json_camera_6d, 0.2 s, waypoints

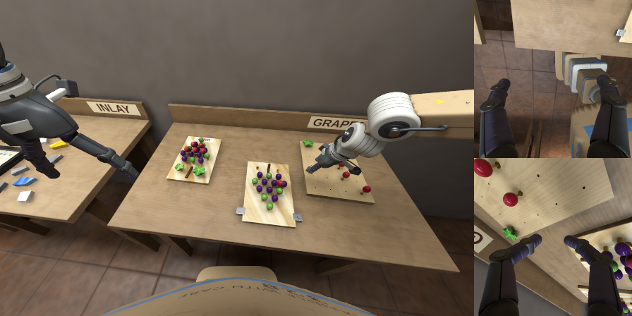R 291 21 594, 0 26 96, -71 67 -18, 33, tips 0 -25 146, 0 24 147. L -272 27 294, 0 67 75, 100 0 0, 126, tips 0 75 146, 0 -74 147. Base. Camera 558, 0 -66 -75
{"right": {"position": [0.291, 0.021, 0.594], "rotation": [0.699, 0.689, -0.190, -0.715, 0.675, -0.183], "gripper": 0.033, "thumb": [0.000, -0.025, 0.146], "index": [0.000, 0.024, 0.147]}, "left": {"position": [-0.272, 0.027, 0.294], "rotation": [-0.006, -0.746, 0.666, 1.000, -0.005, 0.004], "gripper": 0.126, "thumb": [0.000, 0.075, 0.146], "index": [0.000, -0.074, 0.147]}, "base": [0.000, 0.000, 0.000]}

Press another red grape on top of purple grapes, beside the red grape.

{"right": {"position": [0.340, 0.003, 0.611], "rotation": [0.696, 0.694, -0.186, -0.718, 0.675, -0.169], "gripper": 0.033, "thumb": [0.000, -0.025, 0.146], "index": [0.000, 0.025, 0.147]}, "left": {"position": [-0.272, 0.027, 0.294], "rotation": [-0.006, -0.746, 0.666, 1.000, -0.004, 0.004], "gripper": 0.126, "thumb": [0.000, 0.075, 0.146], "index": [0.000, -0.074, 0.147]}, "base": [0.000, 0.000, 0.000]}
